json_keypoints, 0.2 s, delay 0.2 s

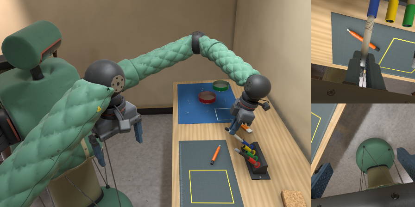R 541 44 330, 0 0 -100, 0 -100 0, 110. L 588 514 135, -24 -24 -94, 71 -71 0, 11. Camera 974 -157 759, -67 52 -54, 65 75 -9
{"right": {"points": [541.4, 44.5, 450.0, 541.2, 109.2, 329.8, 541.2, -20.8, 330.1]}, "left": {"points": [616.6, 543.1, 247.9, 599.0, 503.5, 135.0, 577.3, 525.1, 134.9]}}

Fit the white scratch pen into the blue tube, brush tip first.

{"right": {"points": [541.1, 44.2, 450.1, 541.0, 109.0, 330.0, 541.0, -21.0, 330.2]}, "left": {"points": [621.8, 548.7, 239.9, 600.6, 512.6, 127.0, 586.1, 527.1, 126.9]}}
